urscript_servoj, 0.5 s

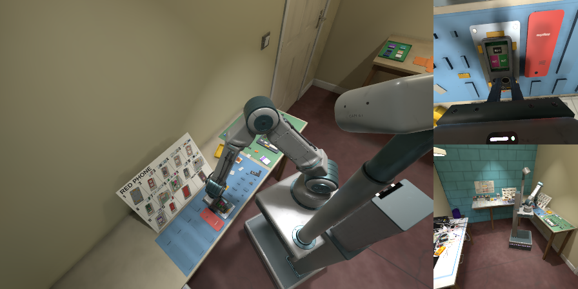R joints -45 38 25 123 -63 26 100, 271 399 39, 19 8 -98, -40 92 0, 19. Torso joints 531. Base. Camera -121 480 985, 58 -21 -79, -43 -90 -8
servoj([-0.7907, 0.6623, 0.4360, 2.1429, -1.1070, 0.4528, 1.7380])
rq_move(211)
set_torso([0.531])
set_base([0.000, 0.000, 0.0000])

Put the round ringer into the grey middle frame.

rq_move(176)
set_base([0.000, 0.000, -0.0002])
